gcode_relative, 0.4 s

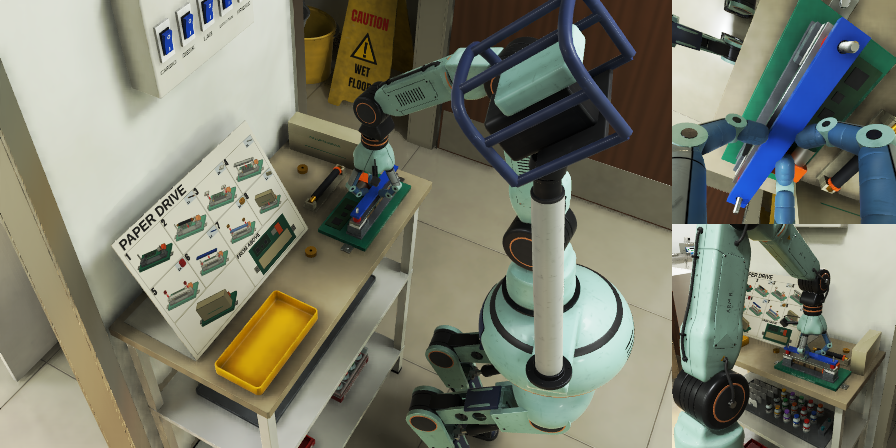R 348 -82 69, 0 0 -100, 98 -18 0, 26, tips 0 -24 132, 16 10 132, -17 11 131. Base. Camera -7 1120 1272, 24 -65 -72, -94 -34 0

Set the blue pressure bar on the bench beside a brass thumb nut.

G91 G1 X0.2 Y0.0 Z24.2 A0.0 B0.0 C0.0 S6.1
M100 (thumb) 0.0 3.7 -1.1
M100 (index) -4.8 -2.3 -1.3
M100 (middle) 2.8 -2.1 -1.2
